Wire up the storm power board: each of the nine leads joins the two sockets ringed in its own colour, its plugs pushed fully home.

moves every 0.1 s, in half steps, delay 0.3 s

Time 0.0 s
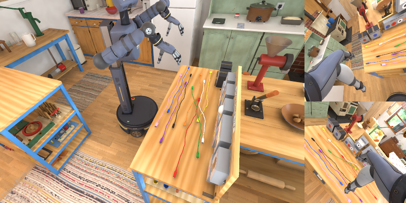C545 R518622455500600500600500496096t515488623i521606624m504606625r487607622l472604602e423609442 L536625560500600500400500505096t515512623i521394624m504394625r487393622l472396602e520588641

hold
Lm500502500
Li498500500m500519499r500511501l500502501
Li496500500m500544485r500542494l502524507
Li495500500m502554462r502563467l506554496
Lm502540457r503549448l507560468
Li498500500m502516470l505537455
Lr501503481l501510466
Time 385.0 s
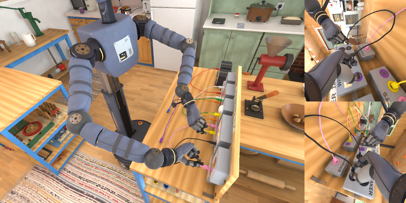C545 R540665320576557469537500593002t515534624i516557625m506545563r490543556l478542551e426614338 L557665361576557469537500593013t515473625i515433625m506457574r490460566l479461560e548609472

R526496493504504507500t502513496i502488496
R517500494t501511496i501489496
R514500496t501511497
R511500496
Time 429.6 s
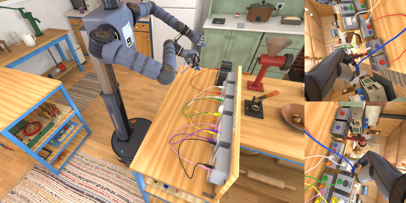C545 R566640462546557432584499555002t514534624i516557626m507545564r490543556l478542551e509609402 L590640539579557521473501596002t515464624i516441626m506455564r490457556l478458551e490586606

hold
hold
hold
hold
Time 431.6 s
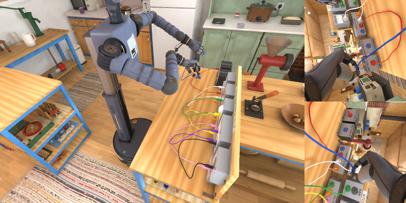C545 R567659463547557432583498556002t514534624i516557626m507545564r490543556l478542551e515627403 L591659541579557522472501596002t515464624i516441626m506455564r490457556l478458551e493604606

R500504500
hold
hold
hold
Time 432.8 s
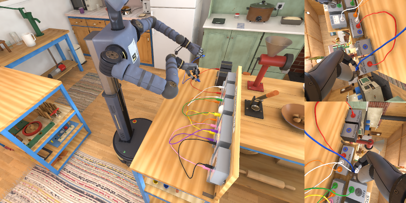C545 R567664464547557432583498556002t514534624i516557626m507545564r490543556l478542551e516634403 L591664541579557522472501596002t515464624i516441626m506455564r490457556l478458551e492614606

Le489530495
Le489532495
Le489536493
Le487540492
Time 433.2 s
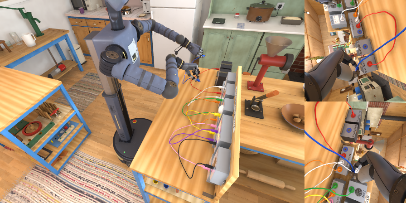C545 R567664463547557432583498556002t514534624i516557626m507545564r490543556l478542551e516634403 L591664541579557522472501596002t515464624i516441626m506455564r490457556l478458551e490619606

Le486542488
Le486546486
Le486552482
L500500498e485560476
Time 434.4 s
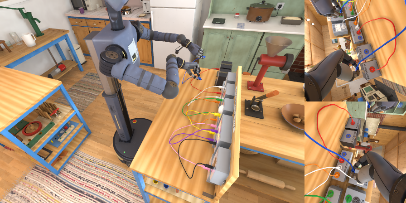C545 R570663468557557440573498568002t514534624i516557626m507545564r490543556l478542551e516633401 L591664535582557509489501599001t515464624i516441626m506455564r490457556l478458551e485639600

R528516527500466500500t503516495i503485494 L505510463500536500500
R529532523500468502500t503517494i503483493 L510522465500536500500
R532552518500472502500t503518494i503482493 L514538464500536500500i501508497
R531572510500478500500e492518499 L516560466500530500500
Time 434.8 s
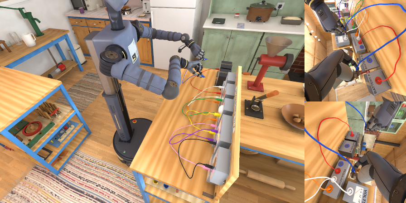C545 R576664474569557456554499584001t515534624i516557626m507545563r490543556l478542551e516630397 L592664528581557489513500599002t515464624i516441626m506455564r490457556l478458551e491635599

R526584501500488500500e489530507 L519580475500516500500
R524584495e485538512 L522588483502506500500
R525576491e488534514 L525582487502502500500
R533558486 L533564488t501491497
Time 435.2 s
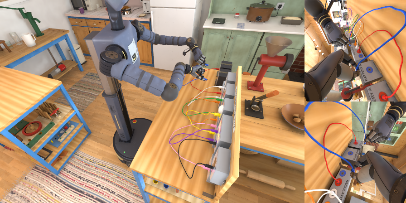C545 R584677478576557469538500592001t515535624i519556626m507545563r490543556l478542551e515632396 L595674520576557470536501593002t515465624i516441626m506455564r490457556l478458551e498645590

R540538481 L542544485t500492498
R542522483t502513496i499487495r500500499 L544526482t501491497i502509497m500500499
R536512485t502508498i498492497 L536514483
R523506489 L525506489t501492498i501508498
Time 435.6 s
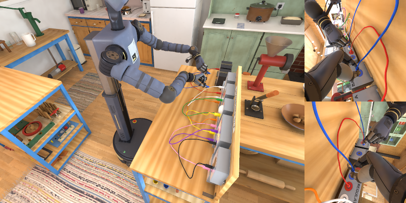C545 R590692476576558469537500593001t515535624i519556626m507545563r490543556l478542551e513638398 L602690517576557469538500593001t515464624i516441626m506455564r490457556l478458551e502653580

R509500495r500500501 L511502495
Rm500500501 Lm500500501
hold
hold
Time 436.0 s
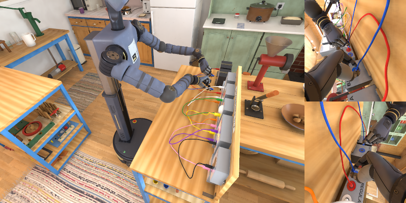C545 R597694473576558469537500593002t516534625i516557626m507545563r490543556l478542551e513639400 L609693514576557469537500593002t515464624i516441626m506455563r490457556l478458551e509654572

R512500501500498500500t501511497i502490497 L501498492500500502500t501491497i502510497
R526500501t501512496i502489496 L504498483t501489496i502511496m500500499
R532498502500496502500m500500499r500500499 L505498477502500504500
R531498504t501512496i502488496 L503498479
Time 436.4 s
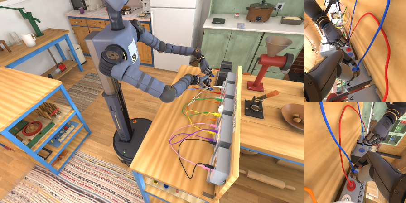C545 R597694473576558470537500593002t516534625i516557626m507545564r490543557l478542551e513639400 L609694513576558469537500593002t515464624i516441626m506455564r490457556l478458551e509654571

R531498502502496502500 L504498487500500502500
R527498503502496502500 L503500494
R520498500 L502498498
R510500499
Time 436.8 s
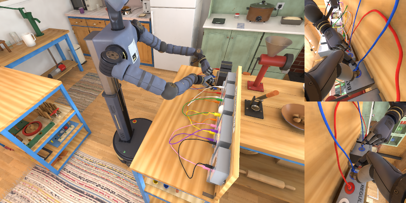C545 R604694474576559471535500594001t516534624i516557626m507545563r490543556l478542551e515637404 L610693509575559470537500593001t515464624i516442626m507455563r490457556l478458551e511654569

R506500497 L504498500
R506498497 L508500497
R510500497 L509500495
R511500495 L511500495
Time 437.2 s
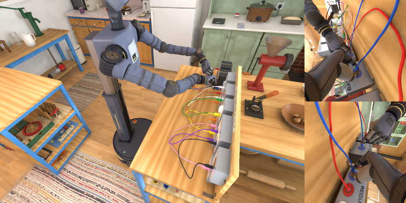C545 R608694474576559473534500594001t516534624i517557626m507545563r490543556l478542551e516635406 L610693509574560470538500593001t515464624i516442626m507455563r490457556l478458551e512654569

R511500493 L512500497
R511500491 L512500497
Rt500514495i502485494 Lt501487496i502513496
Rt500516494i502483493 Lt501484494i502515494
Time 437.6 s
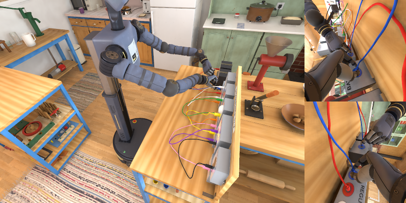C545 R609694473576559473534500594001t516534624i517557626m507545563r490543556l478542551e516635407 L613693508574560470538500593001t515464624i516442625m507455563r490457556l478458551e514654567

Rt500519493i503481492 Lt502482493i503517493
Rt501521492i504479491 L506500497t502480492i504520492
R507500493t501524491i504477490 Lt502478491i504522491
hold
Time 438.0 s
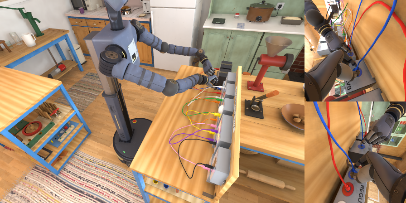C545 R610694473576559473533500594001t516534624i516556626m507545563r490543556l478542551e517635408 L613693508574560470538500593000t515464624i516442625m507455563r490457556l478458551e515653566

Rt502526489i505475488 L504502498t503477490i501525488
R509502491t503529487i506471485 L510502497t505473488i506528486
R511502491i506470485 L513502494i506529486
R515502488t502529487 L515500494
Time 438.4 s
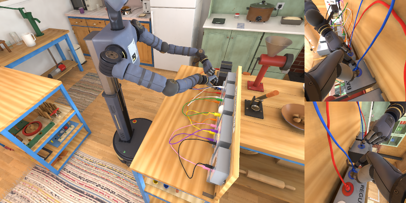C545 R610694473576559473533500594001t515535624i516556626m507545563r490543556l478542551e517634408 L613693508574560470538500593000t514463623i516442626m507455563r490457556l478458551e515653565

R517502488i506470484 L519500492t504472487
hold
R515504488
hold
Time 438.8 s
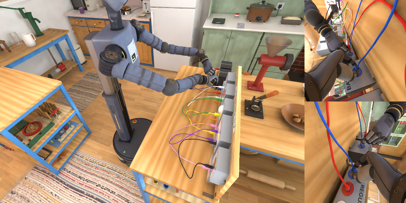C545 R610693473576559474533499594000t515535624i516557626m507545563r490543556l478542551e517634408 L614693507574560470538500593000t515463624i516442625m507455563r490457556l478458551e515653564

L512502497
hold
hold
R514504486
R514506486
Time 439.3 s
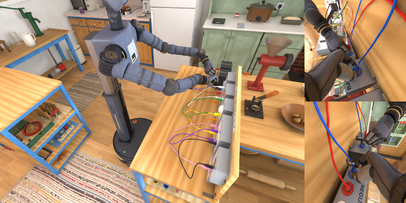C545 R610694473576559474533499594000t515535624i516556626m507545563r490543556l478542551e517634408 L615693507574560470538500593000t515463623i516442625m507455563r490457556l478458551e516653564

R516506486
R518504484 L513502494
R518504484
hold
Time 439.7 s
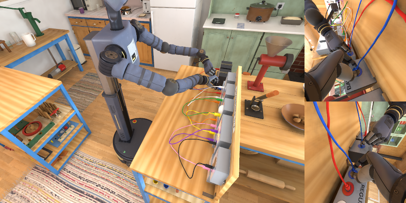C545 R610694472576559474533499594000t515535624i516556626m507545563r490543556l478542551e517634408 L615693507574560470538500593000t515463623i516442625m507455563r490457556l478458551e516653563

hold
R520506483
R522506481
hold
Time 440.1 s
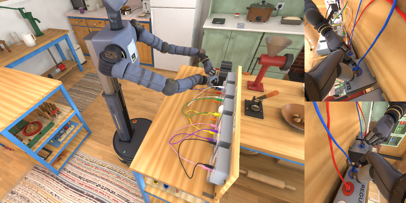C545 R611694472576559474533499594000t516535624i516556626m507545563r490543556l478542551e517634408 L615693507574560470538500593000t515463623i516442625m507455563r490457556l478458551e517653563

Lt502473488
hold
hold
R511504489 L510500497
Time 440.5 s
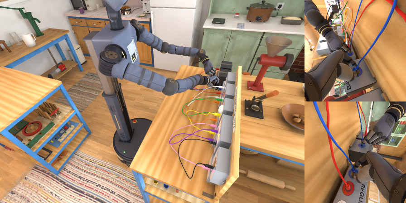C545 R611694472576559474533499594000t515535624i516556626m507545563r490543556l478542551e517634408 L615693507574560470538500593000t515463623i516442625m507455563r490457556l478458551e516653563

R505502493 L504500500
R500502498e502494498 L500500500
R496500500 L496500500
R496500500 L496498500
Rt502526489i505473486m500501500 Lt503475490i505526488l500500499
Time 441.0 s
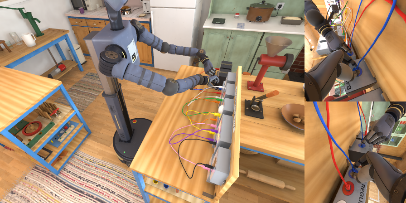C545 R611694472576559474533500594000t515535624i516556626m507545563r490543556l478542551e517634408 L615693507574560470538500593000t515463623i516442625m507455563r490457556l478458551e516653564

Rt501518494i504480492r500501499 Lt502483494i503518493
Rt500513496i502485494 Lt502488496i502513495
hold
Lt502486495i503515494
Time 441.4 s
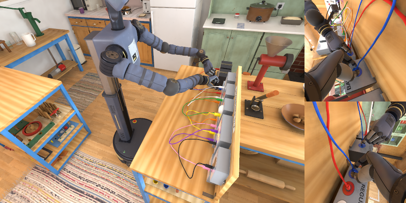C545 R611694472576559473534500594000t514535624i516556626m507545563r490543556l478542551e517634408 L614693507574560470538500593000t514463624i516442625m507455563r490457556l478458551e515653565

Rt500507498i501492497 Lt501493498i501508498
Rt500501500i500500501 Lt500500501i500501500
Rt500499500i500501500 Lt500502500i500499500
Rt500497500i500502500 Lt500502500i500498500
Rt500496500i499503499 Lt500503499i499496499
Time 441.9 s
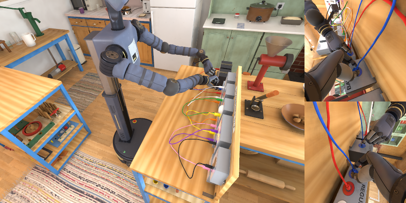C545 R611694472576559473534500594002t513534624i516557626m507545563r490543555l478542551e517634408 L614693507574560470537500593001t514464624i516441626m507455563r490457556l478458550e515653565

Rt501493500i499508499m500500502r500499502l500499501 Lt500507500i499493500m500500502r500501502l500501501
Rt501486500i499515499m500498507r500496504l501497503 Lt501515500i499485500m500503504r500500504l500501503
Rt502487500i500515500m500499504r500498504l501498505 Lt501514500i500487500m500500505r500501504l501502506
Rm499499506r500498504 Lt501510500m500502505r500502506
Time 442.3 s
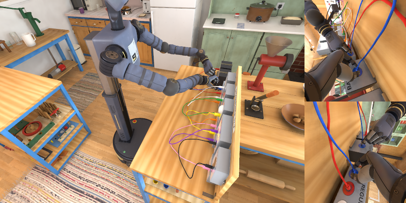C545 R611694472576559473534500594006t513531624i516560626m507545563r490543555l478542551e517634408 L614693507574560470538500593005t513467624i516439626m507455563r490457556l478458550e515653565

Rm499500506r500500506l500500502 Lm500500506r500502505l500500502
Rt500499500l500500502 Lm500500506r500501504l500500502
Rm500500503
R485496506r500500502l500500502 L487496506r500500502
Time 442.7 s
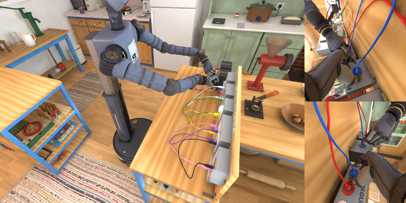C545 R611694472576559473534500594027t515518625i515576626m507544568r490540560l479539555e517634408 L614693507574560470538500593026t514482624i515424625m507456568r490459561l479461556e515653565

R460490515 L464490515l500500502e471498542
R438476524l500500502 L444478523
R425456529 L433462527
R423440530 L434444524l501500501
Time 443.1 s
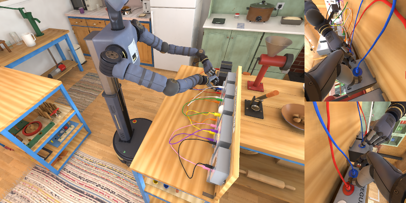C545 R610694473576559473534500594029t515516625i515577626m506544574r490540565l478539557e517634407 L613693508574560470537500593029t514483624i515423625m507456574r490460565l478461558e514654566

R431430527 L446428521
R437424526e510466485 L456420518
R438422524e513460490 L458418517
R439424526 L460422517
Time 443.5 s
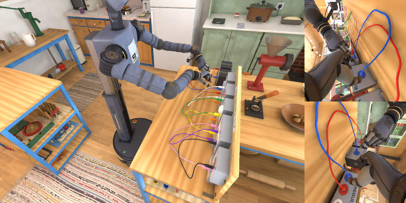C545 R595685479576559473534500594029t515516625i515577626m506544574r490540566l478539559e516633400 L600685513575560470537500593029t515483624i515423625m507456574r490460566l478461559e504651580

R444428523 L462428515
R452434520 L465436512
R460442515 L471446512
R469452512 L479458509e489466526
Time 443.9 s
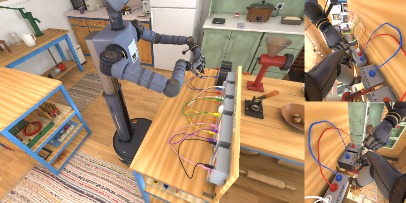C545 R581669484576559473534500594029t515516625i515577626m506544574r490540566l478539559e518626397 L591668517575560470537500593029t515483624i515423625m507456574r490460566l479461560e498642592

R477464511e509476507 L485466506
R485476508 L491476505
L494490503
hold
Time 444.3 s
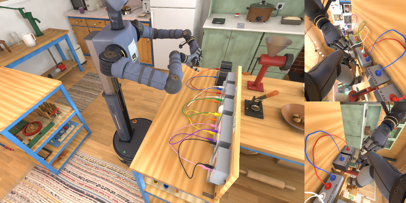C545 R572656487576559473534500594029t515516625i515577626m506544574r490540566l478539559e519621398 L584656519574560470537500593029t515483624i515423625m507456574r490460566l479461560e495634598

hold
R500500498
hold
hold
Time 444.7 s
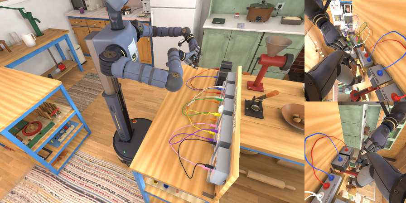C545 R570653489576559473534500594029t515516625i515577626m506544574r490540566l478539559e520619399 L583653520574560470538500593029t515483624i515423625m507456574r490460566l479461560e494632600

hold
hold
hold
hold
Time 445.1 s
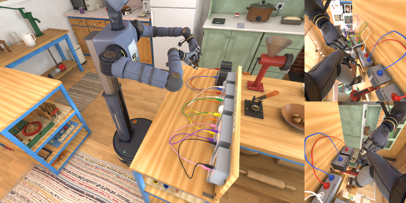C545 R570653488576559473534500594029t515516625i515577626m506544574r490540566l478539559e520619399 L583653520574560470538500593029t515483624i515423625m507456574r490460566l479461560e494632600

hold
hold
hold
hold
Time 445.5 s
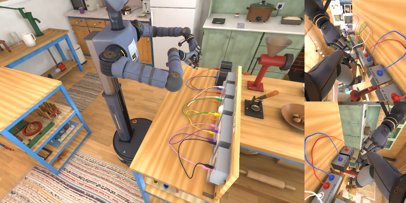C545 R570653488576559473534500594029t515516625i515577626m506544574r490540566l478539559e520619399 L583653520574560470538500593029t515483624i515423625m507456574r490460566l479461560e494632600

done
